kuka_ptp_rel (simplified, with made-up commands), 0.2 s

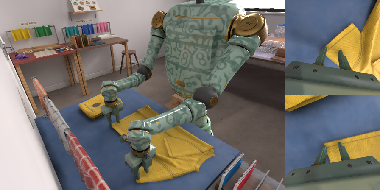R joints 30 1 -15 76 144 123 62, 491 -168 781, 0 -1 -100, -100 0 0, 35. L joints 48 -1 -14 46 42 -106 135, 570 177 782, 1 -1 -100, -100 -1 -1, 36. Torso joints 364. Base. Camera 813 526 1376, -53 -69 -50, -78 62 -4

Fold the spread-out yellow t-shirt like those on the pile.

R: PTP_REL {A1 -0.02, A2 -0.27, A3 0.32, A4 -0.58, A5 0.08, A6 -0.78, A7 0.16}
L: PTP_REL {A1 -0.06, A2 0.02, A3 -0.16, A4 -0.41, A5 -0.20, A6 0.65, A7 -0.27}
